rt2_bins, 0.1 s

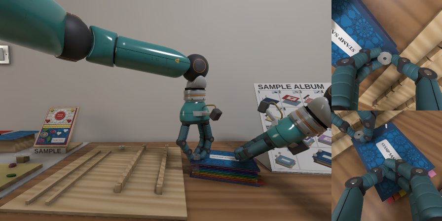R 625 133 64, 14 76 -63, 98 -18 1, 0, tips 0 -5 145, 12 4 146, -12 4 146. L 577 243 57, 1 -1 -100, -91 40 -2, 13, tips 0 15 144, 12 -16 146, -12 -14 145. Base. Head 36 4. Camera 172 53 212, 81 58 -8, 58 -81 0

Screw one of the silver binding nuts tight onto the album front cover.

0 128 128 128 128 128 128 255 128 128 128 128 128 128 128 128 128 128 128 129 128 128 120 255 128 128 128 128 128 128 128 128 128 128 128 128 128 128
